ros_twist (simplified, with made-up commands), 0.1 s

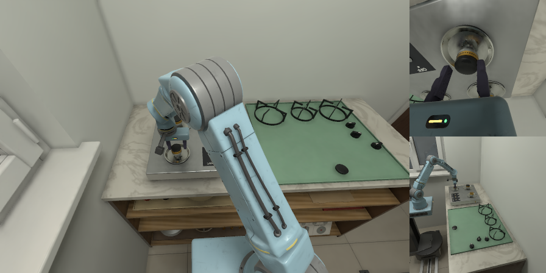R 499 291 978, -1 0 -100, 0 100 0, 50. Base. Camera 20 180 1542, 68 -4 -73, -5 -100 0

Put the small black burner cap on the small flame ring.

twist: {linear: {x: 0.000, y: 0.010, z: 0.041}, angular: {x: 0.00, y: 0.00, z: 0.00}}
gripper: {position: 0.050}
cmd_vel: {linear: {x: 0.000, y: 0.000}, angular: {z: 0.00}}
